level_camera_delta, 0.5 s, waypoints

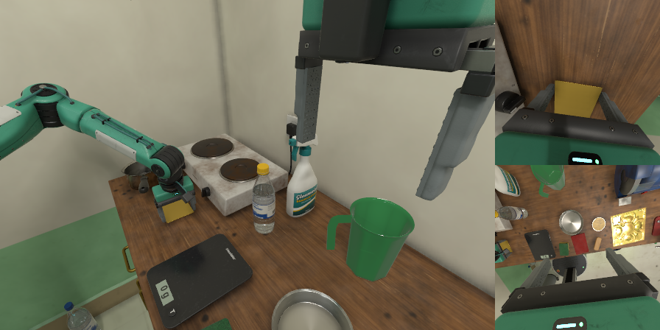R 91 100 188, 0 100 0, 56 0 -83, 110. L -251 518 596, -8 99 15, -86 1 -51, 89. Camera 535, -3 51 86, 100 5 0

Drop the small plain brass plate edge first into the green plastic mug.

R498499500500500500500 L495428506444500468486
